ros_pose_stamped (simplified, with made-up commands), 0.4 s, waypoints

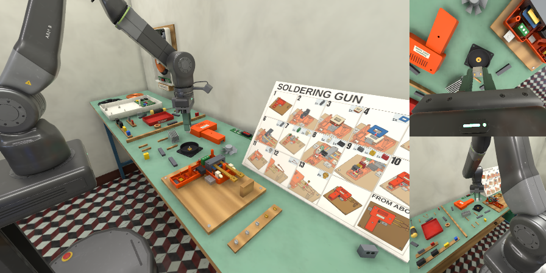R 515 -132 109, 0 0 -100, -68 -73 0, 21. Base. Camera 191 -701 402, 51 72 -47, 80 -60 -5
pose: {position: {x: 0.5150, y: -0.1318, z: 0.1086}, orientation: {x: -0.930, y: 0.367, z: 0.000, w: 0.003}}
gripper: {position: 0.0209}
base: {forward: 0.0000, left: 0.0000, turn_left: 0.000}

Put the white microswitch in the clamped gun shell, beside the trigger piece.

pose: {position: {x: 0.4651, y: -0.2365, z: 0.1054}, orientation: {x: -0.823, y: 0.568, z: 0.000, w: -0.002}}
gripper: {position: 0.0000}
base: {forward: 0.0000, left: -0.0001, turn_left: 0.000}
